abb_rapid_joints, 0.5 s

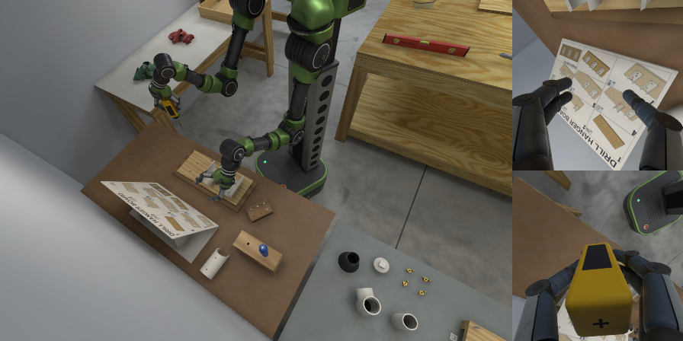R joints -13 28 114 -23 -107 -158, 587 -149 1094, -1 0 -100, -92 39 1, 35, tips 0 -26 144, 12 27 146, -12 27 146. L joints 12 6 118 -12 -88 -72, 620 290 1007, 75 -30 -59, -8 84 -53, 73, tips 0 46 145, 12 -44 147, -12 -45 147. Torso joints 642. Base. Camera 565 839 1907, -16 -49 -86, -87 49 -11
T_ROB_R: MoveAbsJ [-12.6,28.3,113.8,-22.9,-107.0,-158.2], vmax, fine, tool0;
T_ROB_R: g_MoveTo 35.3;
T_ROB_R: Set_thumb [0.0,-25.5,144.1];
T_ROB_R: Set_index [11.5,26.7,146.0];
T_ROB_R: Set_middle [-11.5,27.0,146.3];
T_ROB_L: MoveAbsJ [11.5,6.0,118.2,-11.6,-87.8,-71.5], vmax, fine, tool0;
T_ROB_L: g_MoveTo 73.1;
T_ROB_L: Set_thumb [0.0,45.8,145.2];
T_ROB_L: Set_index [11.5,-44.4,146.7];
T_ROB_L: Set_middle [-11.5,-44.5,146.8];
Set_torso [642.3];
Set_base [0.0,0.0,0.0];

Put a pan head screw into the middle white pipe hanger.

T_ROB_R: MoveAbsJ [-12.6,28.4,113.9,-23.0,-107.1,-158.2], vmax, fine, tool0;
T_ROB_R: g_MoveTo 20.2;
T_ROB_R: Set_thumb [0.0,5.9,130.9];
T_ROB_R: Set_index [11.5,-4.3,132.0];
T_ROB_R: Set_middle [-11.5,-0.4,136.8];
T_ROB_L: MoveAbsJ [15.8,6.7,116.1,-18.0,-88.6,-111.4], vmax, fine, tool0;
T_ROB_L: g_MoveTo 73.3;
T_ROB_L: Set_thumb [0.0,46.0,145.2];
T_ROB_L: Set_index [11.5,-45.2,146.7];
T_ROB_L: Set_middle [-11.5,-44.7,146.8];
